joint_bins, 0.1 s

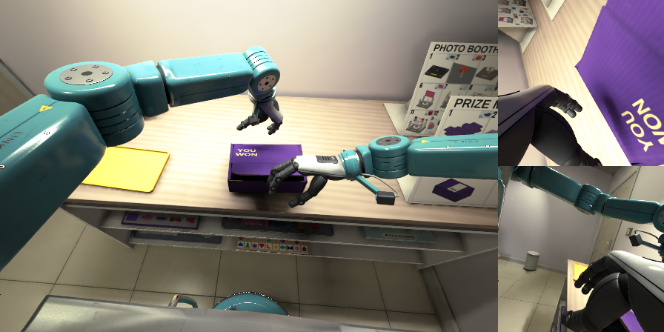R joints 99 47 -125 108 5 30 89, 374 -55 148, -35 53 -77, 31 84 44, 40, tips 15 19 125, 22 74 125, 4 75 125. L joints 92 4 -95 59 73 -65 -17, 607 19 122, 17 48 -86, -36 84 40, 92, tips 15 7 124, 21 -100 125, 4 -100 125. Torso joints 279. Base. Head 5 54. Camera 152 6 563, 58 5 -81, 8 -100 0

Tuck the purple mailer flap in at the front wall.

129 126 127 125 128 131 129 107 128 128 128 128 128 128 128 128 128 127 128 128 129 127 129 132 244 128 128 128 128 128 128 128 128 128 128 128 128 128 128 128
